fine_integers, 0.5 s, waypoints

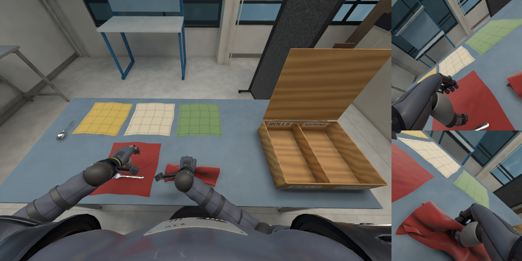R 357 53 42, 2 0 -100, 100 -1 2, 1, tips 16 43 122, 21 57 124, 4 59 124, -12 57 122, -27 58 110. L 376 295 113, 10 0 -99, -99 1 -10, 63, tips 15 -8 124, 21 -86 125, 4 -86 125, -12 -86 122, -27 -87 110. Base. Head 0 54. Camera 123 0 715, 58 0 -81, 0 -100 0
35659,5274,4249,22245,21994,196,56,1556,4268,12151,2061,5707,12445,408,5941,12422,-1235,5681,12151,-2717,5839,10964,37612,29532,11294,-21617,21748,-1105,6294,1453,-780,12428,2104,-8573,12503,384,-8576,12518,-1243,-8631,12161,-2739,-8701,10982,0,0,0,-5,9478

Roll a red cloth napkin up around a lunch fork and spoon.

35764,5289,4739,22242,22000,188,0,1656,4868,11951,2061,5207,12245,409,5699,12416,-1235,5481,12151,-2714,5761,10963,37598,29561,11284,-21617,21747,-1104,6301,1459,-786,12430,2100,-8592,12503,387,-8593,12521,-1240,-8648,12162,-2829,-9059,10840,7,0,4,-16,9476
